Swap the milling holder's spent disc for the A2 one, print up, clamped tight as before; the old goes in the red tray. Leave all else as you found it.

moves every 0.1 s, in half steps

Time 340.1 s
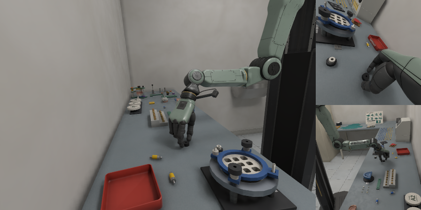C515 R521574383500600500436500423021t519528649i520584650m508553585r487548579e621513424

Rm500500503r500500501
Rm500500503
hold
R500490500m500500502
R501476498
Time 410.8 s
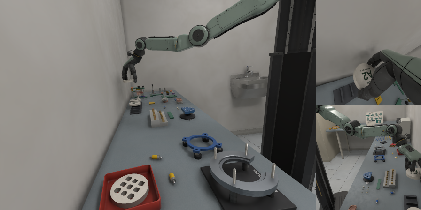C515 R449518515493600506427491568091t520502649i531612650m508612650r487552567e557467462

R501464498e501466498
R503464499e501464498
R503470499e500462500
R502480501e500472500
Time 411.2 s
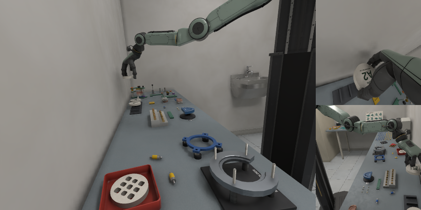C515 R449512515494600506427491568091t520502649i531612650m508612650r487552567e558459462

Re500488500
hold
hold
hold
R501494498
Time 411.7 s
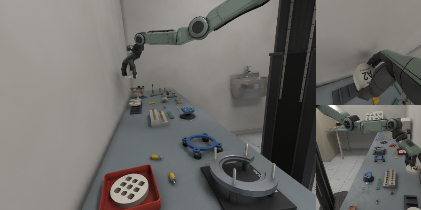C515 R449512515494600506427491568091t520502649i531612650m508612650r487552567e558457462

R502494497
R509498480502498501500
R521504459
R532508440500496500500
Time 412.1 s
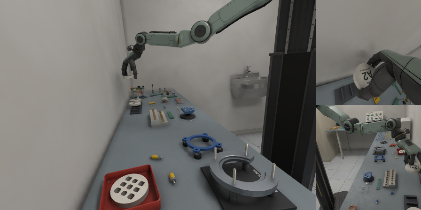C515 R451512511493600507427490567091t520502649i531612650m508612650r487552567e561465459

R539506430500494500500
R543508421500492500500
R547512412498492499500
R551514405499490497500
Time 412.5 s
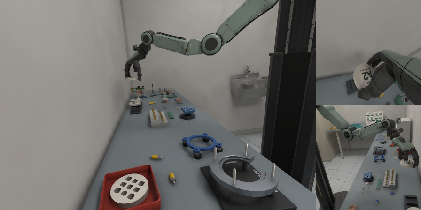C515 R460514494492599506423490563091t520502649i531612650m508612650r487552567e571482450

R553514401499488497500
R552512401499488497500
R552512401498488499500
R552514401498486499500
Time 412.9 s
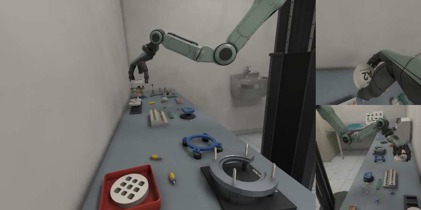C515 R471518472492599506418490556091t520502649i531612650m508612650r487552567e583495440

R553516401499486497500
R553514401499486497500
R552514401498486499500
R552514401498484499500
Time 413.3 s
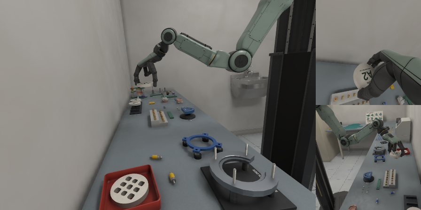C515 R483521450491599505412490547091t520502649i531612650m508612650r487552567e595503431

R552514401500484500500
R553514401501484498500
R553514401499484497500
R552514401498484499500
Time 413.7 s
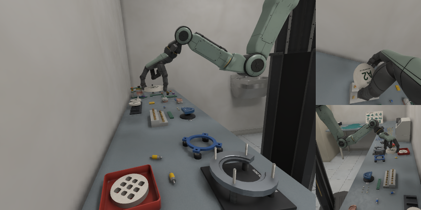C515 R495525428491599504407490536091t520502649i531612650m508612650r487552567e607509425

R551514402498484499500
R551514402498484499500
R551514402498484499500t500524500
R553516401498484499500
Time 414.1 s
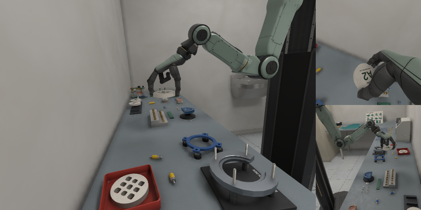C515 R506528406490599503404490524091t520502649i531612650m508612650r487552567e617512421

R553516401498484499500
R551516402499486497500
R551516402498486499500
R551516402498486499500
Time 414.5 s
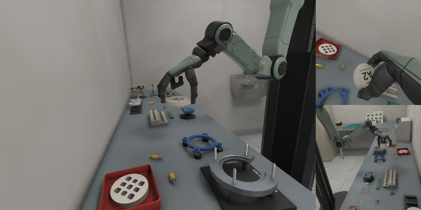C515 R517532384490599502401490513091t519502649i531612650m508612650r487552567e624513418

R551518405500486500500
R551518402500486500500
R551518402498486499500
R550520404498488499500
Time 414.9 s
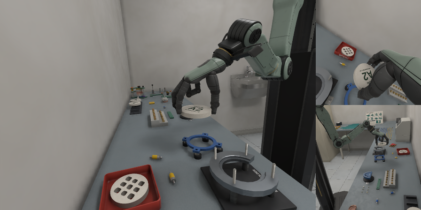C515 R529537362490599501401490503091t519502649i531612650m508612650r487552567e627513415

R551522405498488499500
R551524405498488499500
R549528406498490499500
R545534413498492499500
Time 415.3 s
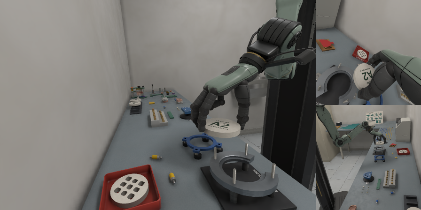C515 R540543340490599501401490495091t519502649i531612650m508612650r487552567e628513410

R540540426498492499500
R529544449
R513546477498498499500
R502544497
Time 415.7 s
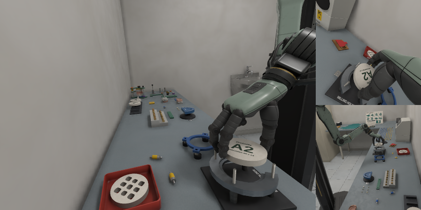C515 R546553328490599500401490491091t519502649i531612650m508612650r487552567e629512406

R500538504
R500530504
R499514502
hold
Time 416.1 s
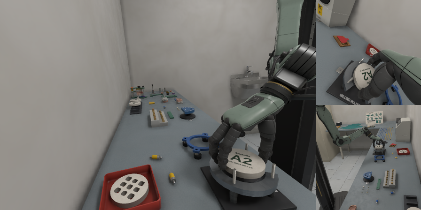C515 R546560329490600500401490491091t519502649i531612650m508612650r487552567e629512407

R500496500
hold
hold
R500500500498500499500
R498506499498500496500
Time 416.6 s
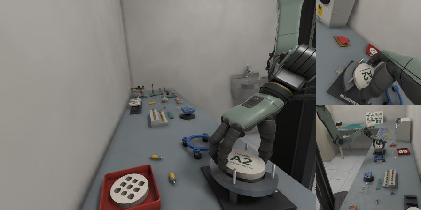C515 R546560329491600499401491491091t519502649i531612650m508612650r487552567e629512407

R500510500t502525500
R500508500
R502506501
R500504500
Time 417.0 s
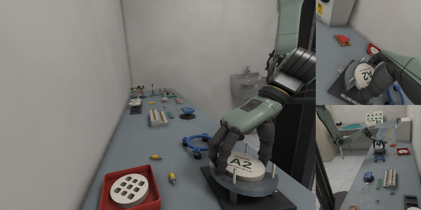C515 R546562329491600498401491491091t520502649i531612650m508612650r487552567e629512407

R502506501
R502508501
hold
R500506500499500497500
R500506500
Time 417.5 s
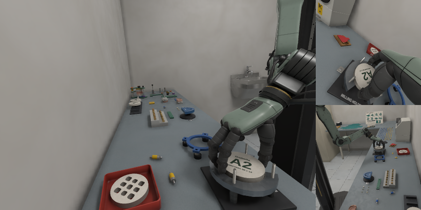C515 R546562328490600498401490491091t520502649i531612650m507612649r487552567e629512408

hold
R500508500t501519500i499491500m501491500
R500506500t500506500i500497500m500497500
R502502501t500499500i500501500m500501500
hold
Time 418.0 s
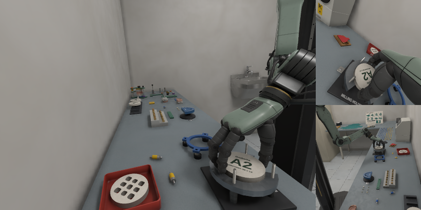C515 R546562329490600498401490491093t520501649i531613650m507613649r487552567e630513408

Ri500501500m500501500
Rt500500501i500501500
Rt500498500i500503500m500503500
Rt500493500i500507500m500507501r500498504
Ri500505500m501508501r500497507
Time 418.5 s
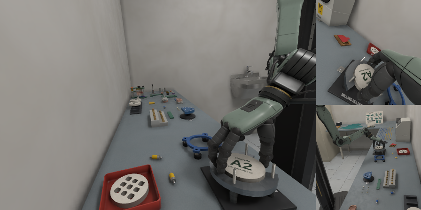C515 R546562329491600498401491491100t520497649i531618650m507616649r487552568e629513408

Rm501508501r500497508
Rr500498507
Rr500499505
Rm500500501r500500504
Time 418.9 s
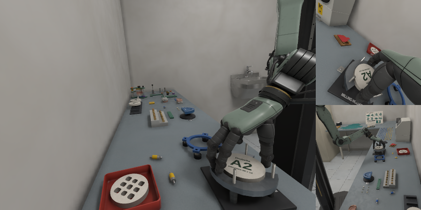C515 R546562329491600498401491491110t520492649i531620650m508623650r487548577e629513408

hold
Rm500499500
R498500499m500498500
R498482499
